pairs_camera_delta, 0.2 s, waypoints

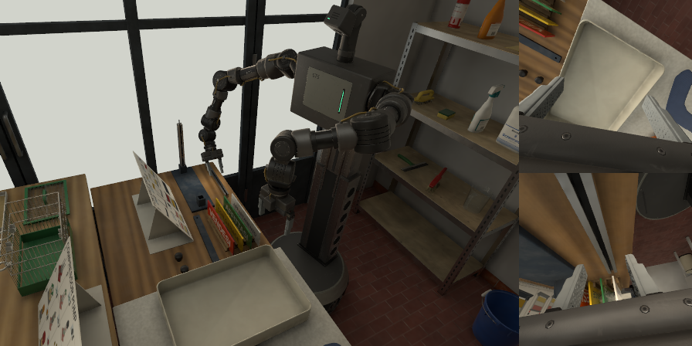R -236 -4 1856, 24 97 0, 89 -22 41, 55. L 49 159 1125, -7 81 59, 68 47 -56, 110. Base. Camera 1165, 7 -81 -59

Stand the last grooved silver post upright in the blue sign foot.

R: position x=+10 y=+34 z=-1 rotation rx=+0.1 ry=+0.1 rz=+0.1 | L: position x=+0 y=+0 z=+0 | base forward=+0 left=+0 turn_left=+0.0
